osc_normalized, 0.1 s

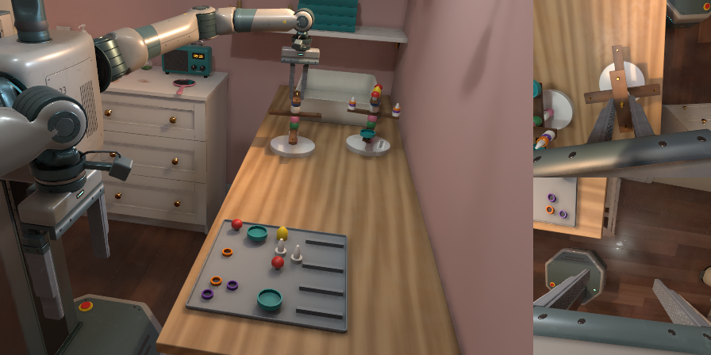R 343 -409 227, 0 0 -100, 0 -100 0, 128. L 575 664 210, 0 -1 -100, -100 -10 0, 28. Base. Camera 685 -894 698, -11 88 -47, 99 16 5

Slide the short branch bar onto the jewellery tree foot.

[0.000, 0.000, 0.000, 0.000, 0.000, 0.000, -1.00, 0.000, -0.003, -0.002, 0.000, 0.000, 0.000, 0.34, 0.000, 0.000, 0.000]
